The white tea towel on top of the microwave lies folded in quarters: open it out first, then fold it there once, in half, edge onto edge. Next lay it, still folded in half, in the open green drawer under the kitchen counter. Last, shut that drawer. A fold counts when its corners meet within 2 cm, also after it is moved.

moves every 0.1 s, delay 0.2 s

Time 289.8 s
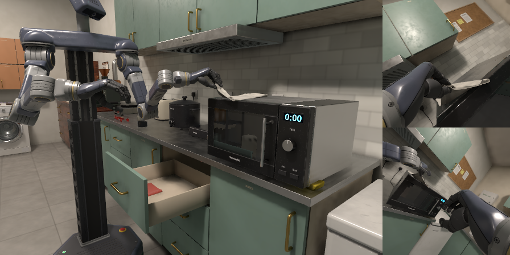C511 R443521455573567517565426515023t515528624i521566625m504566625r487566622l472568609e337532488 L531507523581557509443582493000t514462626i519449626m504449626r487453621l473451609e441541576

R456524514500498499500 L514466509500502508500
R457524514500498499500 L514466508499502508500
R457525513 L513466508499502508500
R457526513500498500500 L509465508500503507500e523471487
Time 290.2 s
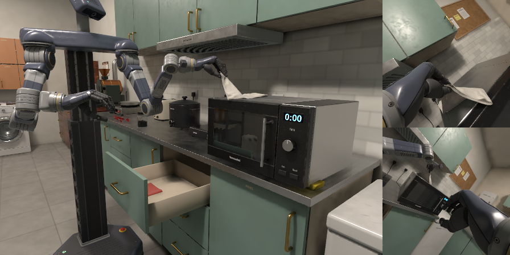C511 R426531460573566518564425516023t515528624i521566625m504566625r487566622l472568609e327542500 L537494527575566507434575494000t514462626i519449626m504449626r487453621l473451609e449534570

R457525514500497499500 L505464507500504507500
R457524514 L501463506500505506500
R456525513500498500500 L497463505500506505500
R456525513500498500500 L493464504500507505500
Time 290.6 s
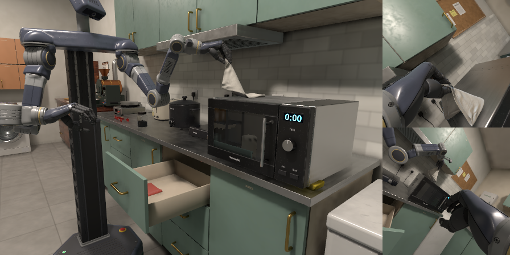C511 R407542465574565520562424517023t515528624i521566625m504566625r487566622l472568609e321548514 L541479529566575503425566497000t514462626i519449626m504449626r487453621l473451609e458521564

R460523512500498500500 L490465504499507505500
R475515508500498500500 L484468503500507505500
L478472503500508506500
L472481503500509504500
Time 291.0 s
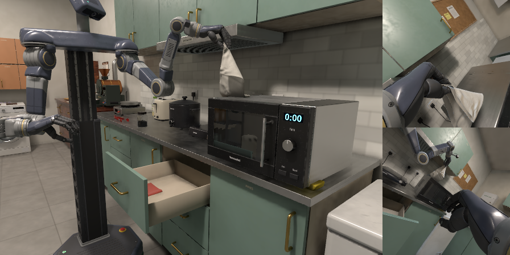C511 R389553471574564521561423518023t515528624i521566625m504566625r487566622l472568609e320551525 L538463531560580496420560505000t514462626i519449626m504449626r487453621l473451609e464508559

L467490504500510501500
L465498504500510501500
L464502504500509501500
L464504503501509501500
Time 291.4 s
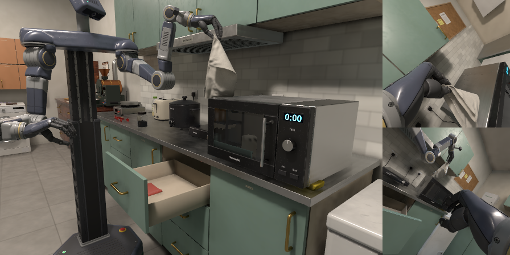C511 R387555471574564522561423519023t515528624i521566625m504566625r487566622l472568609e320551525 L526455531555583489419556516000t514462626i519449626m504449626r487453621l473451609e465501555

L464504503501509501500
L465505503500508501500
L465505503500508501500
R499499501 L465505504501509501500
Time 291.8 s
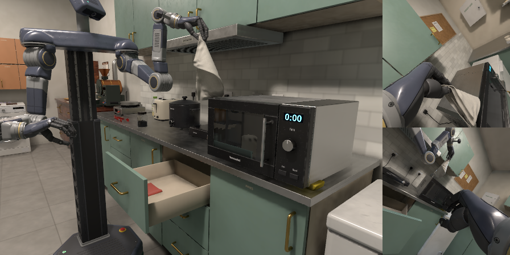C511 R387555471574564522561423519023t515528624i521566625m504566625r487566622l472568609e320551525 L510456532552584482421555528000t514462626i519449626m504449626r487453621l473451609e462504553

L465506504500510501500e479501482
L467511504500510501500e460503470
L469517504501509501500e451505470
L474523506501506501500e459513483
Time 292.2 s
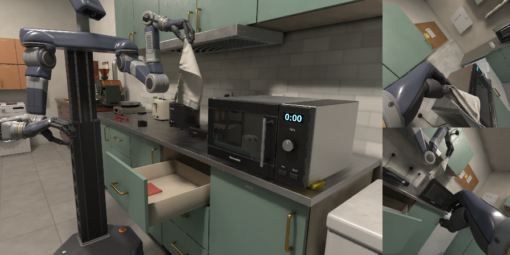C511 R387554471574564522561423519023t515528624i521566625m504566625r487566622l472568609e320551525 L493460533548584474426555540000t513462626i519449626m504449626r487453621l473451609e451505545

L479527507500504501500e467521494
L486531507e466526500
L491533507500502500500e463528504
L493534508e462528509
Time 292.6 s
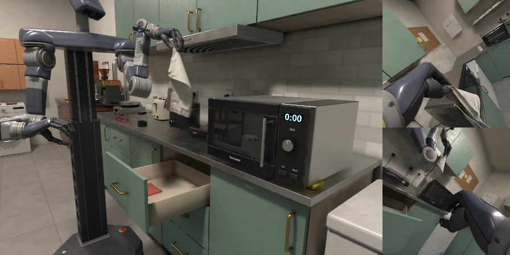C511 R387555471574564522561423519023t515528624i521566625m504566625r487566622l472568609e320551525 L483469534545584470430554546000t513462626i519449626m504449626r487453621l473451609e438511540

L494534507501501500500e468531515
L495534507501501500500e476535524
L496535507500501500500e479538534
L497535507500501501500e480538541
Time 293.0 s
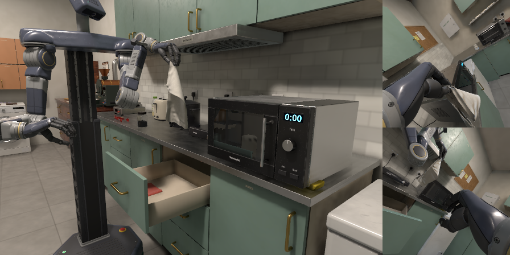C511 R387554471574564522561423519023t515528624i521566625m504566625r487566622l472568609e320551525 L480484537544585469431553548000t513462626i519449626m504449626r487453621l473451609e422524544

L496534507500502501500e483538549
L495534507e485537562
L496532507500501500500e486532566
L497520505e491517543
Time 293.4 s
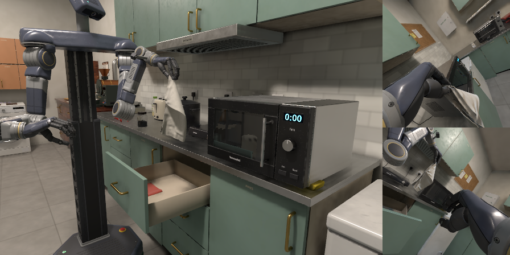C511 R387554471574564522561423519023t515528624i521566625m504566625r487566622l472568609e320551525 L478500539543585469432553550000t513462626i519449626m504449626r487453621l473451609e413541562

hold
hold
hold
L500500501
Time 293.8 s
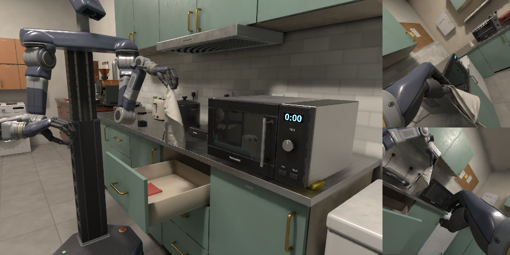C511 R387554471574564522561423519023t515528624i521566625m504566625r487566622l472568609e320551525 L477509541542585468432553551000t513462626i519449626m504449626r487453621l473451609e409550580

hold
hold
hold
hold
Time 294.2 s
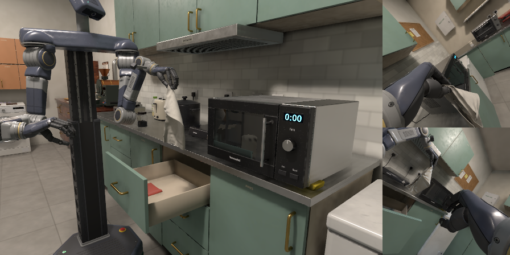C511 R387554471574564522561423519023t515528624i521566625m504566625r487566622l472568609e320551525 L477509541542585468432553551000t513462626i519449626m504449626r487453621l473451609e409550580

R500501501 L500500501
R500504501e496504499 L500504501e500504500
R500509501e496510498 L499510502e500511500
R499515501e499517499 L499516502e500517498
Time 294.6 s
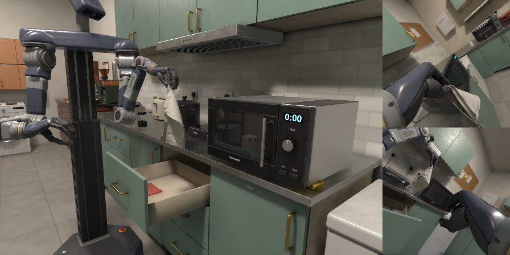C511 R387555471574564522561423519023t515528624i521566625m504566625r487566622l472568609e320551525 L477509541542585468432553551000t513462626i519449626m504449626r487453621l473451609e409550580

R499520501e500520499 L500520501e500521502
R500525501e500520500 L500525501e498523512
R500523501e500519499 L500523501e498522509
R500520502e500519499 L499520501e500520502
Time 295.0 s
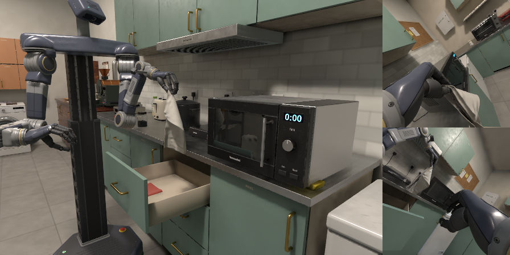C511 R387563471574564522561423519023t515528624i521566625m504566625r487566622l472568609e319560525 L477518541542585468432553551000t513462626i519449626m504449626r487453621l473451609e409559584

R499519501500500500500e500520499 L499519501e500520499
R499519501e500520499 L499519501e500520499
R500519501e500520499 L500519501e500520500
R500519501e500520499 L500519502e500520501
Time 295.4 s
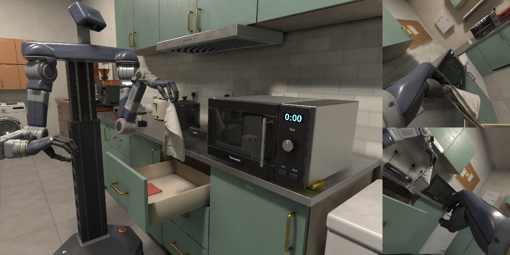C511 R387572471574564522561423519023t515528624i521566625m504566625r487566622l472568609e319567525 L477526541542585468432553551000t513462626i519449626m504449626r487453621l473451609e409566584

R500518501e500520499 L500518502e500519497
R500518501e500520499 L499519501e500519498
R500518501e500520499 L499519501e500520498
R499519501e500520499 L500519501e500520499
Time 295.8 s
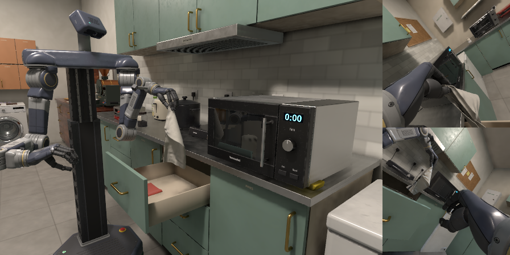C511 R387582471574564522561423519023t515528624i521566625m504566625r487566622l472568609e319578525 L477536541542585468432553551000t513462626i519449626m504449626r487453621l473451609e409577584

R499519501e500519499 L500519501e500519499
R500519501e500519499 L500519501e500519499
R500515501e500519499 L499515501e501518492
R500510501e499517498 L499510501e502513484
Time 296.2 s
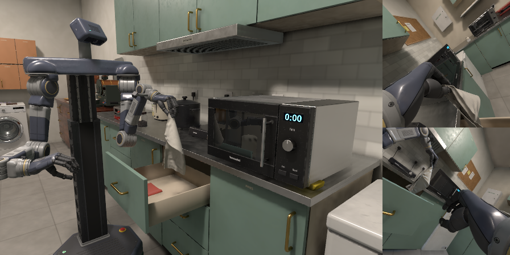C511 R387589471574564522561423519023t515528624i521566625m504566625r487566622l472568609e319584525 L477544541542585468432553551000t513462626i519449626m504449626r487453621l473451609e409584584

Re499509498 Le502506489
hold
hold
hold
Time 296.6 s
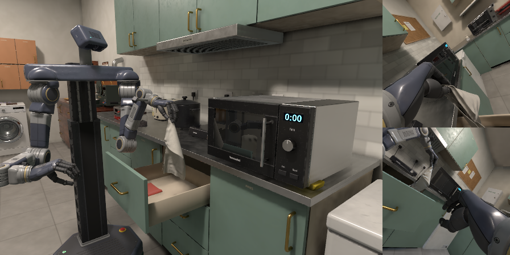C511 R387594471574564522561423519023t515528624i521566625m504566625r487566622l472568609e319591525 L477549541542585468432553551000t513462626i519449626m504449626r487453621l473451609e409589580

hold
hold
L500500501
hold
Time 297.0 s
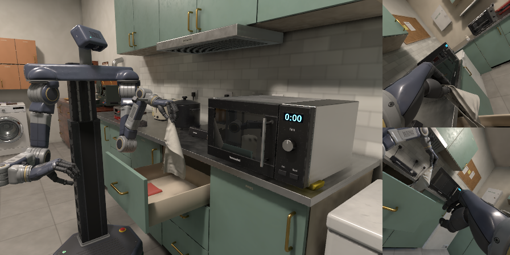C511 R387594471574564522561423519023t515528624i521566625m504566625r487566622l472568609e319591525 L477549541542585468432553551000t513462626i519449626m504449626r487453621l473451609e409589580

hold
hold
hold
L501509502503505502500
L503517503505509504500
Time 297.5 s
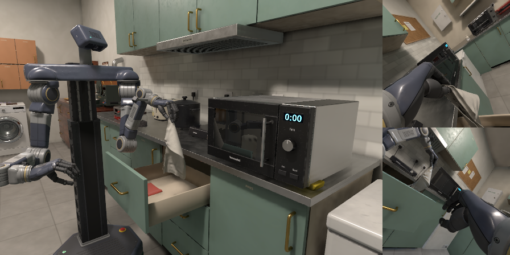C511 R387594471574564522561423519023t515528624i521566625m504566625r487566622l472568609e319591525 L477549541542585468432553551000t513462626i519449626m504449626r487453621l473451609e409589580

L504520504506510505500
L503520504506511506500
L503520503506511505500
L503520503506511505500
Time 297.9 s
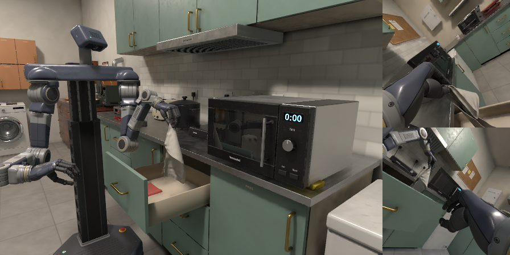C511 R387594471574564522561423519023t515528624i521566625m504566625r487566622l472568609e319591525 L478556542533590470436544563000t513462626i519449626m504449626r487453621l473451609e411590581

L502520503507510505500
L502519503507510505500
L503519503506511505500
L503520503506511506500
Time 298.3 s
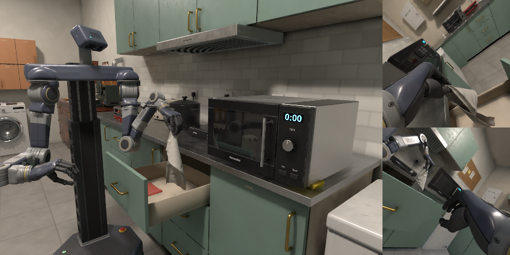C511 R387594471574564522561423519023t515528624i521566625m504566625r487566622l472568609e319591525 L478565543521595475445533577000t513462626i519449626m504449626r487453621l473451609e414589580

L503520503507510506500
L502518502506509505500
L501511502503506502500
hold
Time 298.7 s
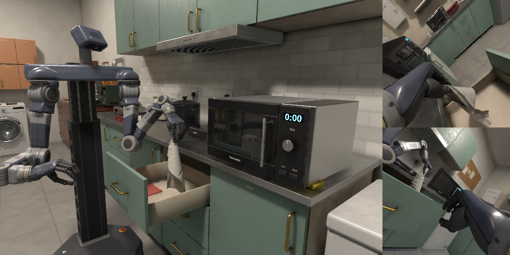C511 R387594471574564522561423519023t515528624i521566625m504566625r487566622l472568609e319591525 L479574544509598482456520587000t513461626i519449626m504449626r487453621l473451609e418588578

L500500501500500500500
hold
hold
hold
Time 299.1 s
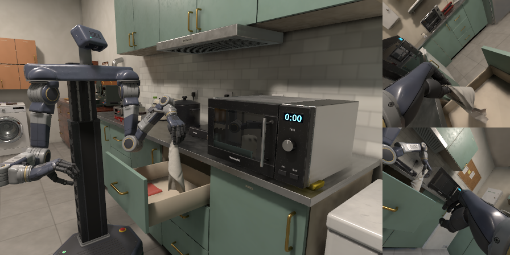C511 R387594471574564522561423519023t515528624i521566625m504566625r487566622l472568609e319591525 L480576544507598484459518589000t513461626i519449626m504449626r487453621l473451609e419588578

L499499501
hold
hold
hold
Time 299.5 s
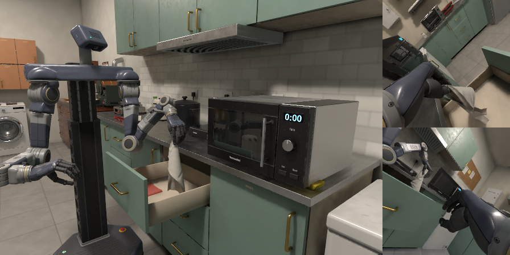C511 R387594471574564522561423519023t515528624i521566625m504566625r487566622l472568609e319591525 L480576544507598484459518589000t513461626i519449626m504449626r487453621l473451609e419588578

hold
hold
hold
hold
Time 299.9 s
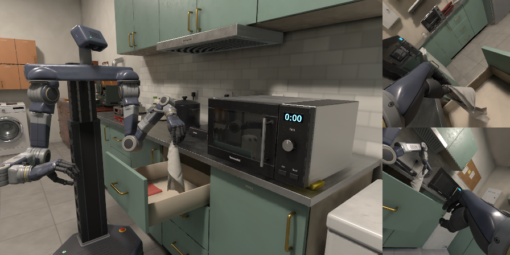C511 R387594471574564522561423519023t515528624i521566625m504566625r487566622l472568609e319591525 L480576544507598484459518589000t513461626i519449626m504449626r487453621l473451609e419588578

hold
hold
R499499501 L500499501
R499495501e500495499 L500495501e500494496
R499488501e500489499 L499489501e499487496
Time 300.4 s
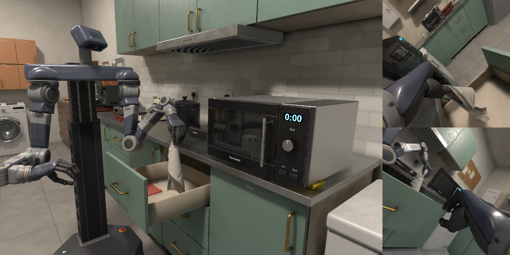C511 R387594471574564522561423519023t515528624i521566625m504566625r487566622l472568609e319591525 L480576544507598484459518589000t513461626i519449626m504449626r487453621l473451609e419588578

R500482501e500483499 L499482501e500482498
R500478501e500480499 L499478501e502479497
R500475501e500479498 L500475501e504477495
R499476500e500479498 L500476501e504478496
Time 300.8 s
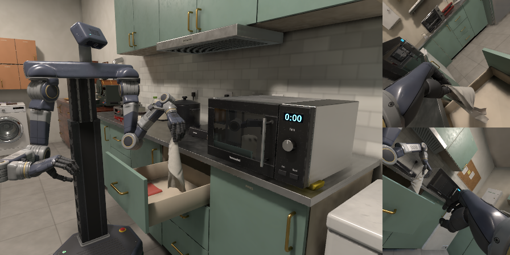C511 R387589471574564522561423519023t515528624i521566625m504566625r487566622l472568609e319586525 L480572544507598484459518589000t513461626i519449626m504449626r487453621l473451609e419583576

R499479500e500480499 L500478501e502479499
R500480501e500480499 L499480501e501480500
R500481501e500480500 L499481501e499481501
R499481501e500480500 L499481501e500480501
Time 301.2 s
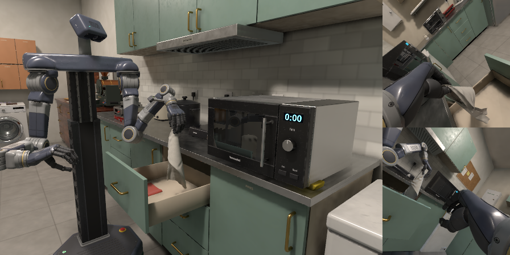C511 R387579471574564522561423519023t515528624i521566625m504566625r487566622l472568609e319577525 L480561544507598484459518589000t513461626i519449626m504449626r487453621l473451609e420573575

R499480501e500480500 L500480501e501480500
R499479501e500480499 L500480501e501480499
R500480501e500480499 L500480501e500480499
R500480501e500480499 L499480501e500480500
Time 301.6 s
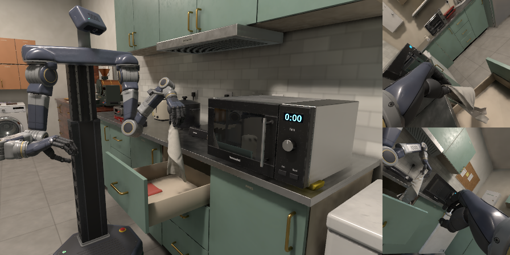C511 R387570471574564522561423519023t515528624i521566625m504566625r487566622l472568609e319569525 L480552544507598484459518589000t513461626i519449626m504449626r487453621l473451609e420565575

R500480501e500480499 L499480501e500480500
R499480501e500480499 L499480501e500480500
R499481501e499480499 L500481501e500480500
R499483501e500480500 L500483501e498482503
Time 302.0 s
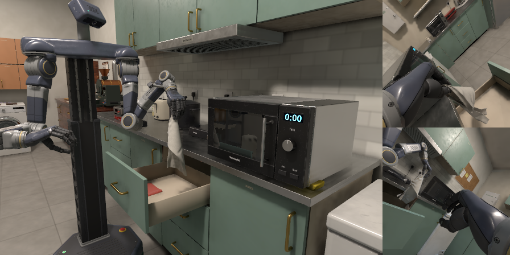C511 R387561471574564522561423519023t515528624i521566625m504566625r487566622l472568609e319560525 L480544544507598484459518589000t513461626i519449626m504449626r487453621l473451609e420556575

R500488501e500482500 L499489501e496485506
Re500490500 L499495501e497492504
hold
hold
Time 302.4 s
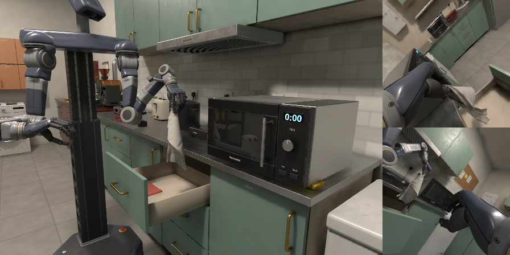C511 R387554471574564522561423519023t515528624i521566625m504566625r487566622l472568609e319551525 L480537544507598484459518589000t513461626i519449626m504449626r487453621l473451609e419548576

hold
hold
hold
hold
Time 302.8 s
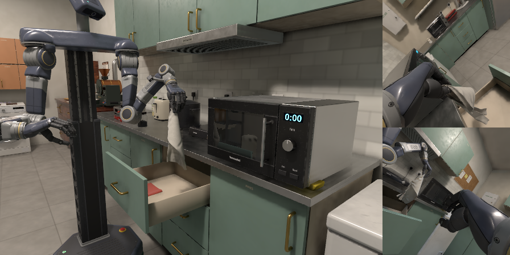C511 R387554471574564522561423519023t515528624i521566625m504566625r487566622l472568609e319551525 L480537544507598484459518589000t513461626i519449626m504449626r487453621l473451609e418548577

L499500501501499500500
R499499501 L499504500503494503500
L499509499505488505500
L500511498507485506500
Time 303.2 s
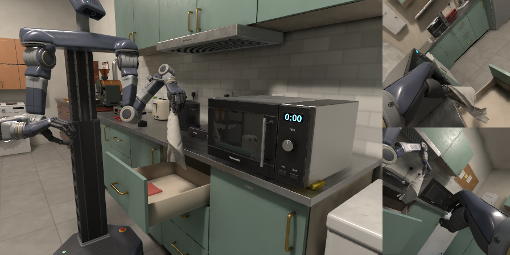C511 R387554471574564522561423519023t515528624i521566625m504566625r487566622l472568609e319551525 L479537544507599485457517589000t513461626i519449626m504449626r487453621l473451609e418548577

L499511498507485506500
L499511498507485506500
L499511498507485506500
L499511498506485506500
